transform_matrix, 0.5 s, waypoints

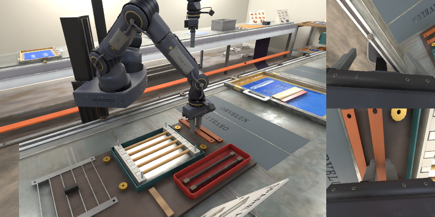R 467 -327 42, 0 1 -100, -76 -65 -1, 21. L 442 57 331, 0 0 -100, 0 -100 0, 110. Base. Camera 440 -1064 544, -13 87 -48, 99 13 -3
right matrix: 0.653 -0.757 0.003 0.467 -0.757 -0.653 0.006 -0.327 -0.002 -0.006 -1.000 0.042; gripper: 0.021
left matrix: 1.000 0.000 -0.002 0.442 0.000 -1.000 0.001 0.057 -0.002 -0.001 -1.000 0.331; gripper: 0.110
base: 0.000 0.000 0.000

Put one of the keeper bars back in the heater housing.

right matrix: 0.653 -0.757 0.004 0.467 -0.757 -0.653 0.005 -0.327 -0.002 -0.006 -1.000 0.110; gripper: 0.000
left matrix: 1.000 0.000 -0.001 0.442 0.000 -1.000 0.001 0.057 -0.001 -0.001 -1.000 0.330
